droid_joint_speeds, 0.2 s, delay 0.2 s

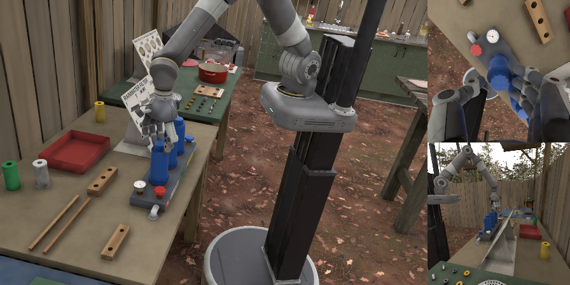R joints -21 35 -12 112 3 39 49, 551 100 208, 0 0 -100, 53 -85 0, 57, tips 0 -41 176, 30 38 178, 0 39 178, -30 38 178. Torso joints 932. Base. Camera 595 1159 813, -19 -86 -48, -98 15 12

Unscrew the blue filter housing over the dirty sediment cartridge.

[-0.46, 0.13, -0.55, -0.04, 0.47, 0.17, 1.58, 0.63, 0.000, 0.000, 0.000, 0.000, 0.000, 0.000, 0.000, 0.000, 0.000, 0.000, 0.000, 0.000, 0.000, 0.000, 0.000, 0.00]
